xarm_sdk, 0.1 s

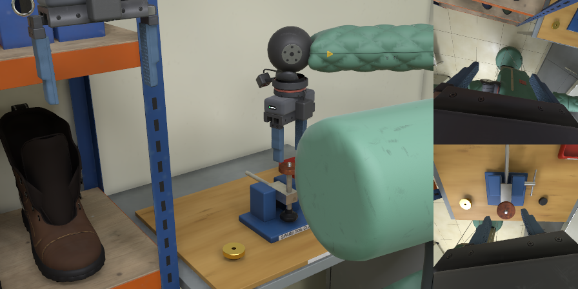R 624 -282 1103, 0 0 -100, 27 -96 0, 64. L 413 163 1363, 0 0 -100, 0 -100 0, 110. Base. Camera -172 354 1515, 81 -47 -36, -52 -86 -4
right.set_servo_cartesian([624.0, -281.7, 1103.0, 179.8, -0.1, 15.7])
right.set_gripper_position(494)
left.set_servo_cartesian([413.4, 162.9, 1362.8, -180.0, 0.1, 0.1])
left.set_gripper_position(850)
base.move(0.0, 0.0, 0.0)

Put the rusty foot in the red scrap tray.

right.set_servo_cartesian([624.1, -282.7, 1091.2, 179.9, -0.1, 15.7])
left.set_servo_cartesian([413.6, 163.2, 1362.7, -179.9, 0.1, 0.1])
base.move(0.0, -0.1, 0.0)
